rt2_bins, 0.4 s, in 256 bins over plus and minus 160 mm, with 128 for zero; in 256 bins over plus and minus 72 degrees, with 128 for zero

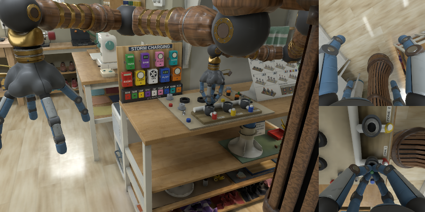R 516 -269 116, 0 0 -100, -43 90 0, 7, tips 0 -13 180, 13 0 180, 0 13 179, -13 0 179. L 376 624 326, -1 0 -100, 100 -1 -1, 195, tips 0 110 179, 110 0 179, 0 -110 179, -110 0 179. Camera -231 768 639, 68 -60 -41, -66 -75 0

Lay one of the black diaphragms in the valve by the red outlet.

0 128 128 115 128 128 128 255 128 128 128 128 128 128 128 128 128 128 128 128 128 128 128 128 128 128 0 128 128 128 128 128 128 128 128 128 128 128 128
